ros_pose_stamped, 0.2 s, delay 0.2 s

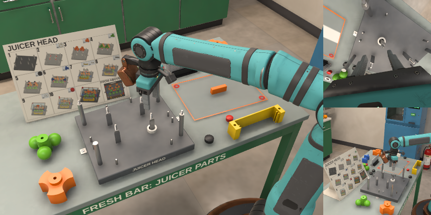R 498 228 154, 0 0 -100, -63 78 0, 57. Base. Camera -253 559 884, 66 -32 -68, -45 -89 -1
pose: {position: {x: 0.4982, y: 0.2281, z: 0.1539}, orientation: {x: -0.333, y: 0.943, z: -0.001, w: 0.001}}
gripper: {position: 0.0575}
base: {forward: 0.0000, left: 0.0000, turn_left: 0.000}

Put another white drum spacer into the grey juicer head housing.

pose: {position: {x: 0.5923, y: 0.1796, z: 0.1737}, orientation: {x: -0.371, y: 0.928, z: 0.000, w: 0.000}}
